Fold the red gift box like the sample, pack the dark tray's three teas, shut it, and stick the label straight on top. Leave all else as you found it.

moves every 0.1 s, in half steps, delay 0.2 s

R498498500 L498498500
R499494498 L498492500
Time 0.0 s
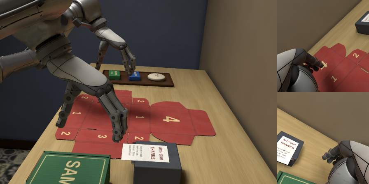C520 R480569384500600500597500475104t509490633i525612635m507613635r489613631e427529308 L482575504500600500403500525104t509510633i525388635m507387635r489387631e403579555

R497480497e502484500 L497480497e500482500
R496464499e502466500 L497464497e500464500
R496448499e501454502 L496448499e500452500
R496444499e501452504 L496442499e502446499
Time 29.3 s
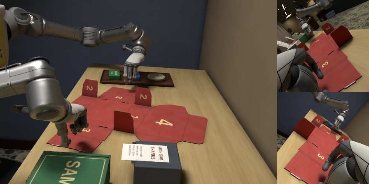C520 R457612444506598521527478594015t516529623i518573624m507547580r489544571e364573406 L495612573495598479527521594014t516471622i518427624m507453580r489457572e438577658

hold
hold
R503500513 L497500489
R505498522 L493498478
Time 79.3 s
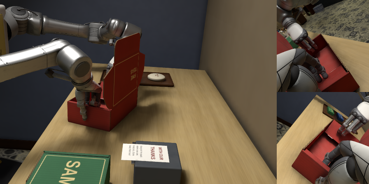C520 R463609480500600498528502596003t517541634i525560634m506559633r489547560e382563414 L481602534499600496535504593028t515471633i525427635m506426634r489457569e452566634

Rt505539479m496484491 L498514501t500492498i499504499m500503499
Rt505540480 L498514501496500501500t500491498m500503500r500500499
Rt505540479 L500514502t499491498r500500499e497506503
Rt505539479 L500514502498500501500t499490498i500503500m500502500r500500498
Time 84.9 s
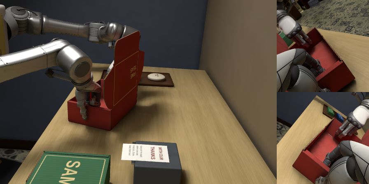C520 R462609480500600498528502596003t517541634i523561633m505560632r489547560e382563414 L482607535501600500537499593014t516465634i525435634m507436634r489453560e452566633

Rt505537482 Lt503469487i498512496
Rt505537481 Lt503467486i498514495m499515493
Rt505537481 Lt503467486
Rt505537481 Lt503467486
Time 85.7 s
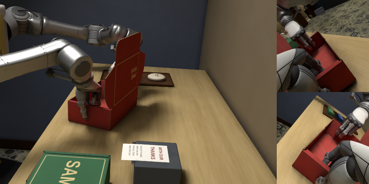C520 R463609480500600498528502596003t517541634i528560634m505559632r489547560e382563414 L482608536498600491536509593013t516465634i526436635m507436635r489453560e450570637

Rt505537481i495480490 L500536502509498498500t501485495i499505498m500507497r500500501
Rt505536481m500483490 L499542504511498499500t501486496i499504499m500505498
Rt505536482i499479490 L501542504t501487496
Rt505536482 L501538504507500504500t501488497i500504499
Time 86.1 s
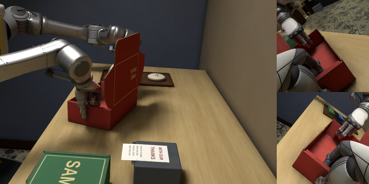C520 R462609480500600498528502596003t517541634i522561634m505560632r489547560e382563415 L482609535501600495536505593014t516466634i525436634m507437634r489453558e451570635

Rt505536482m497482490 L501524504507500504500t501488497i500504499m499505499
Rt505537481 L499506504508498502500t501488497
Rt505537482 L499498504508498502500t501488497m500504499
Rt504536482m499483490 L499498504t501489497i499504499
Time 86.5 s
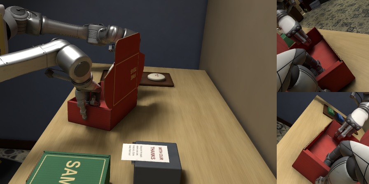C520 R462609480500600498528502596003t517541634i522561633m507560632r489547560e382563415 L482610535502600499536500593014t516466634i525435635m507436634r489453558e452569634

Rt504536481 Lt501489498m500505499
Rt504537481 Lt501490498
Rt504536482 Lt501490497
Rt504536482 L499496504504500499500t502481494i499509497m499510496r500501501
Rt504536482 L499490506509500496500t503471489i498514495m499515494
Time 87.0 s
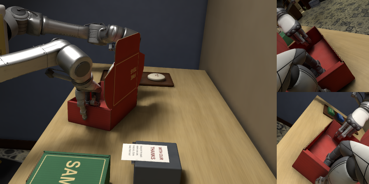C520 R462609480500600498528502596003t517541634i522561633m505560632r489547560e382563414 L482609536501600501536498593015t516466635i525435635m507435635r489453560e452568633

Rt504536482 L499486506509498496500t503470488i498515494m499516493
Rt503536482 L499486506507498498500t503471488
Rt503536482 L500492508500498502500t503472488
Rt503536482 L501496511488500505500t503472488e494506515
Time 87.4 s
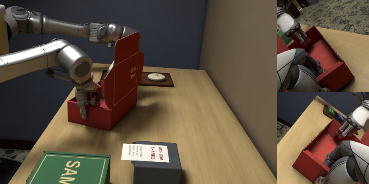C520 R462609480500600498528502596003t517541634i522561633m505560632r489547560e382563414 L482608536503600505536494593012t516464634i525436635m507436635r489454560e453566632

Rt503536482 L501498511479500509500t503472488
Rt503536482 L503498511475498510500t503472488r500501500
Rt502536482 L504500509481498510500t503472487
Rt502536482 L502498507490498506500t503472487i498512495
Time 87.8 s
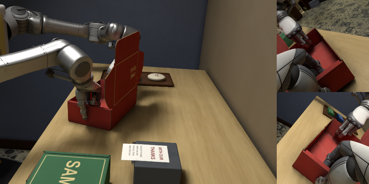C520 R463609480500600498528502596003t517541634i522561633m505560632r489547560e382563414 L482607536501600499536501593011t516464634i525437635m507437635r489453561e452567635

Rt502536482 Lt503471488
Rt502536482 L500496506t503471488i498511496
Rt502536482 Lt503471488
Rt501536482 L502504507500496502500t502476491i499508497m499510494
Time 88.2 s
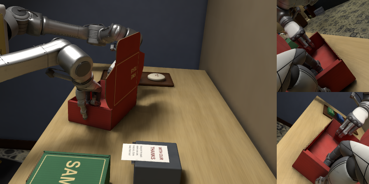C520 R463609480500600498527502596003t517541634i522561633m505560632r489547560e382563415 L482607536498600491537509593010t516464634i525437634m507438635r488452561e450569637

Rt501536482 L501518504502496500500t501480493i500506498m499509495
Rt501536482 L501526504504498501500t500484494i500505498m500507496
Rt501536482 L501532504506498500500t500485495i500504499
Rt501535482 L501540504508498500500t501487496m500505498
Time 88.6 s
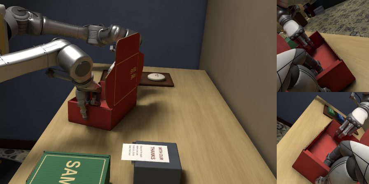C520 R463609481500600498527502596003t517541634i522561633m505560632r489547560e382563415 L482609536499600492536508593011t516465634i525437635m506438634r488453560e450570637

Rt500535482 L500548506510496502500t501487496i499503499m500504498
Rt500535483 L500548506507496504500t501488497m500503499
Rt500535483 L500544506505498505500t501489497i499502499
Rt500535483 L502528509505498505500t501489497
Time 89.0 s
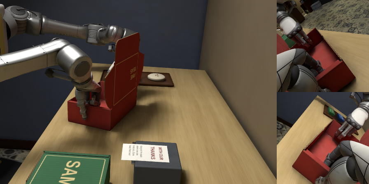C520 R462609481500600498527502596003t517541634i522561634m505560632r489547560e383563415 L482610536503600497536502593012t516465634i525437634m507438634r488454558e451569635

Rt500535483 L500508508507498506500t501489497
Rt499535483 L500500506t501489497
Rt499535482 L500500506503498505500t501491497
Rt499536482 L499500506t500491498
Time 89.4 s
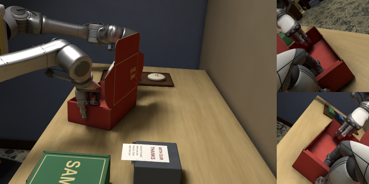C520 R462609481500600498527502596003t517541634i522561633m505559632r489547560e382563415 L482609536503600501536498593012t516464634i525435635m507436634r489453558e452568634

Rt499536482 Lt500492498
Rt499535482
Rt499535482 L499498504504498501500t501484495i499509497m499510496r500501502
Rt499536482 L497492503509498498500t502474490i498514495m499515493
Rt499536482 L495488503509498498500t503473488i498515494m499516492r500500501
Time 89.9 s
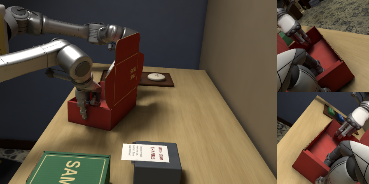C520 R462609480500600498527502596003t517541634i522560633m505559632r489547560e382563414 L482609536502600501535498593012t516464634i525435635m507435635r489453559e452567634

Rt499536482 L495486503506498500500t503473489i498516494m499517492
Rt499536482 L499490506500498502500t502474489
R499504498500502502500t498536482i500480490 L500496508488498507500t502474489m498515493
Rt498536482 L501500511479500509500t502474489i497511496e490518522
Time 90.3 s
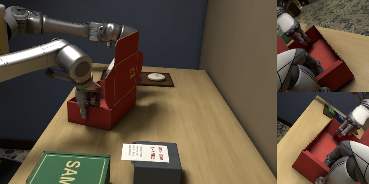C520 R462609480500600498528502596003t517541634i522560633m505559632r489547560e382563414 L481607536504600506534493594008t517461633i526437634m508437634r489453559e452565633

Rt498536482i501479490 L503500511475500510500t503473488m498512494
Rt498536482i503478489 L504498509481498510500t503472488
Rt498536482i501480490 Lt503470487i498513495m498514493
Rt498536482i498483492 L501498504t503470487
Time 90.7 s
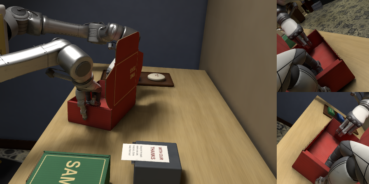C520 R463609480500600498527502596003t517541634i520560633m505559632r489547560e382563415 L481607537500600495535505593006t517462634i525439634m507440634r488452561e451568637

Rt498536482i496486493 Lt503470487
Rt498537481i494487494 Lt503470487
Rt498536482i496485493 L501504504t502476490i498509496m500511494
Rt498536482i496483492 L501518504502498500500t501480493i499507498m500509496
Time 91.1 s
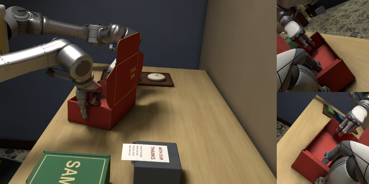C520 R463609480500600497528503596003t517540634i527560633m505559632r489547560e382563415 L481608537498600491535509593005t517462634i525440634m506440635r488452561e450569638

Rt498536482 L500528502504498499500t501483494i499506498m500508496
Rt498536482 L501536502508496500500t500485495i500505499m500507497
Rt498536482 L501544502510496502500t501486495m500505497
Rt498536482 L501550504509498504500t501486496i499503499m499505498
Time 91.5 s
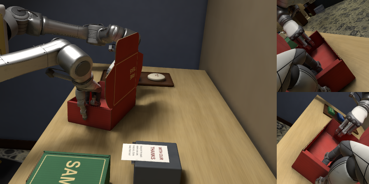C520 R462609480500600497528503596003t517541634i526561634m505559632r489547560e383563415 L481609537500600492535507593006t516462634i525440635m507441635r488453560e450570638

Rt498536482 L500552506507498506500t501487497m499504499
Rt498536482 L502548507505498505500t501487497
Rt498536482 L502532509506498508500t501487496i500502499m500503499
Rt498536482 L500510508508498508500t501487496
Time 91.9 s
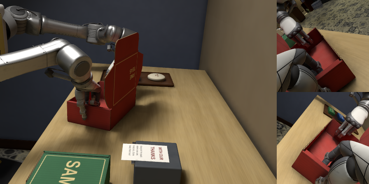C520 R462609480500600497528503596003t517541634i526561634m505559632r489547560e383563415 L481609536503600497535502594006t516464634i525441634m507441634r489454557e451569636

Rt498536482 L500502506507498506500t501488496
Rt498536482 Lt501489497
Rt498536482
Rt498536482i496482492 Lt501491497
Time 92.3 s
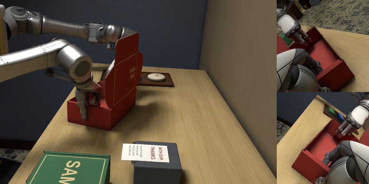C520 R462609480500600497528503596003t517541634i526560633m505559632r489547560e383563415 L481609536503600501535498594007t516462634i525439635m507439635r489453558e452567635

Rt498536482
Rt498536482 L497510505501498504500
Rt498536482i496482491 L495518505499496504500
Rt498536482 L495526505
Rt498536482i498481490 L495534505
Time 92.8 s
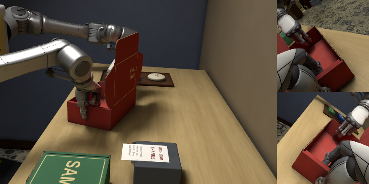C520 R462609480500600497528503596003t517541634i525560634m505559632r489547560e382563415 L481609537503600501534498594007t516462634i525439635m507439635r489453559e451567635

Rt498536482i501479489 L494540507505498505500t501489497
Rt498536482 L494546507507498504500t501489497
Rt498536482i500480490 L494548507t501489497
Rt498536482 Lt501489497
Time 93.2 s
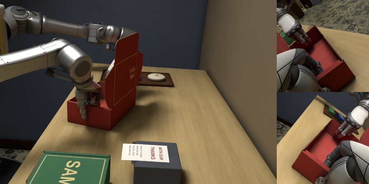C520 R462609480500600497528503596003t517541634i521560633m505559632r489547560e383563415 L481609536504600501533498594007t516463634i525440634m507441634r488454557e451568635

Rt498536482i498482491 L496546509
Rt498537482i495485493
Rt498537482i493487494
Rt498537482 L498538510502498509500t502478493i499506498m499507497r501500505
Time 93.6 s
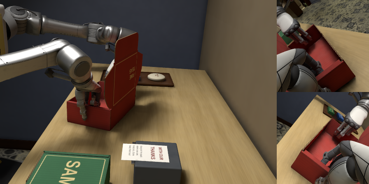C520 R462609480500600497528503596003t517540634i530559633m505559632r489547560e383563415 L481610536505600503533496594007t516464634i525441634m507441634r488454556e452568635

Rt498536482i495483492 L496524507t504467486i498512495m499513493
Rt498536482i497482491 L497516505504498507500t505463483i497514494m499515492
Rt498536482 L495510505t505463483
Rt498537482i495484493 L495508505t505464483
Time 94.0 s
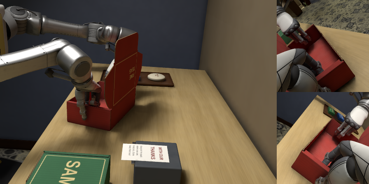C520 R462609480499600497528503596003t517540634i526560633m505559632r489547560e383563415 L481610536505600504533495594005t516463634i525441634m507441634r489454556e452567634

Rt499537482i493486494 L495510505t504464483r499499503
Rt499537481i493485493 L497518503t504465483
Rt499537482i495483492 L497524503499500506500t504465483
Rt499537482i496482491 L497532505t504464483e498512500
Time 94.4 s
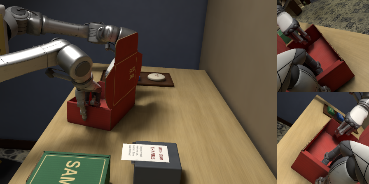C520 R462609480499600497528503596003t517540634i526560633m505559632r489547560e382563415 L481609536505600505533494594003t517462634i524442634m510442634r489453558e452567634

Rt499537482 L497540505498498508500t504464483
Rt499537482i498481491 L497542505t504464483
Rt499537482i501479489 Lt505464483
Rt498537482 Lt505464482
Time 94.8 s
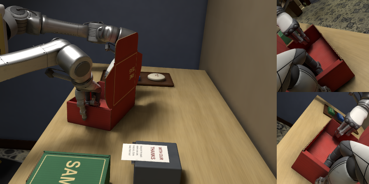C520 R462609480500600497528503596003t517540634i519560633m505559632r489547560e383563415 L481610536505600503533496594003t516462634i524443634m510443634r489453557e452567635

Rt498537482i500480490 L497542505t505464482
Rt498537482i497483492 Lt505464483
Rt498537482 Lt505464483
Rt498536482 Lt505464483
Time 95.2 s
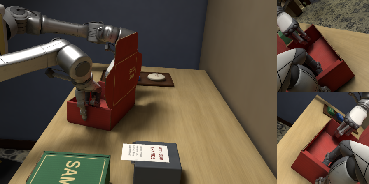C520 R462609480500600497528503596003t517540634i524559633m505559632r489547560e383563415 L481610536505600503533495594003t516463634i524443634m509443634r488454557e452567635

Rt498535484i496485493m500484491 L497532505t505464483
Rt497534484i496486493m500485491 L494518507498498510500t505464483
Rt497533485 L494506507t505464483
Rt498528488i497488494m495486491 L493496504496496507500t504469487i498511495m496511494r500500502
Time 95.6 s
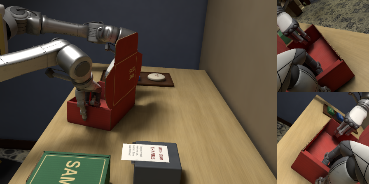C520 R463609480500600497528503596003t517540634i526559633m508559632r489547560e383563415 L481610536505600504533495594003t516462634i524443634m509443634r489453557e452567635

Rt498512496i498495498m497494497 L493492504t501486496i499505498m498505498r500500501
Rt500501500i500501500m501500500 Lt500501500i500501500m501500500r500500499
Rt500500499m504501501 Li500500499m502500499
Rt500500499i500501500m502501500 Lt500501500m501500499
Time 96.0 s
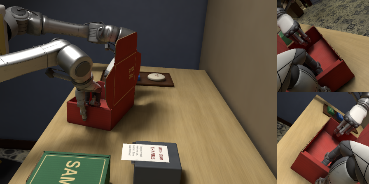C520 R463609480499600497528503596005t517539635i525560633m506559632r489547560e382563414 L480609536503600502533497595005t516463634i524441634m508442635r489453559e451567636

Ri500501500m501501500 Li500500499m500500499
Rt500499500i500502500m501502499 Lt500502499i500498500m500499499
Rt499494500i500507501m501507500r500499502 Lt499505499i500493500m500493499r500501502
Rt499493500i500508502m499507502r500499505 Lt499504500i500490501m499490500r500502505
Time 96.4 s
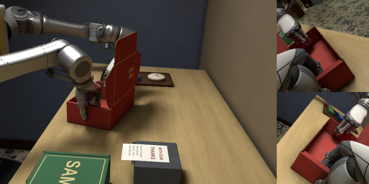C520 R463609480500600497528503596008t516537634i526562633m510561633r489547560e382563414 L480609536502600502532498595009t516465634i524440634m510440634r489453557e451567636

Rt499496500r501497509 Lt500502501i501491502r500502508
R496502499i500504501m498503502r501495510 L498498500t500501500i501496501m499496501
R496482499m498502501r500498511 L498478500m498499501r501501510
R494458500502502500500r500500511 L500450502500500502500t500501500m498499501
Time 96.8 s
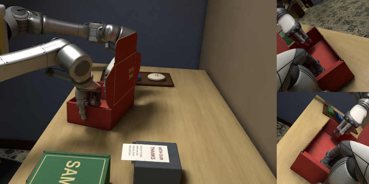C520 R463608480500600497528502596022t515531634i526570635m509568634r489544564e382563414 L480608537501600502532498595023t515469634i525429635m509430634r489456563e451567636

R493434502502504500500t500499500m499502500r500501506 L500428502498500501500t500502500i500499500m499499500
R489424503502504500500r500501499 L497422503i500498500m500498500r500500501
R491424504504504501500t500497500i500502500m500503500r500500496 L497426503t500502500i500497500m500498500
R494428500 L500428502i500498500
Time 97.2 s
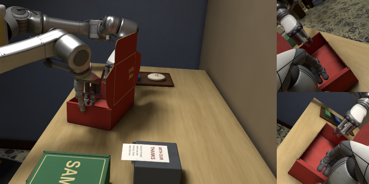C520 R462599480500600499530502595024t515531634i526571635m507571635r489543576e381559413 L480598537501600501532499595025t515470634i525429635m507429635r490456572e452562636

R496450501 L500450500498500501500
R496478501500500500500
L498496501500500500500
hold
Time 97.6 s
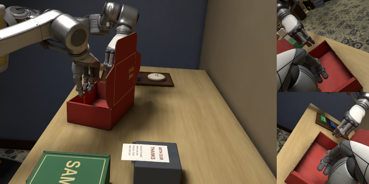C520 R460587480499600500532500595029t515528634i526573635m507573635r489543572e381553413 L480586537500600500532500595028t515471634i526427635m507427635r490456572e453556636

hold
hold
hold
R498500500
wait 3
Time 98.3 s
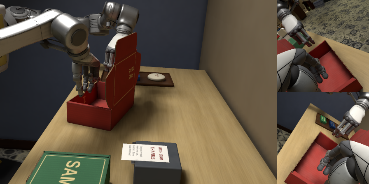C520 R461587480499600500532500595029t515528634i526573635m507573635r489543572e381553413 L480586537500600500532500595028t515472634i526427635m507427635r490456572e453556636

Lt500501500i500499500
Lt499507501i500491502m500495501r500501502
Lt497520502i500479503m500483502r499503519
Lt495530501i500468501m500472502r498479549
Lt495529498i499472497m499469499r497442554
Lt497518497m499478498r500437535
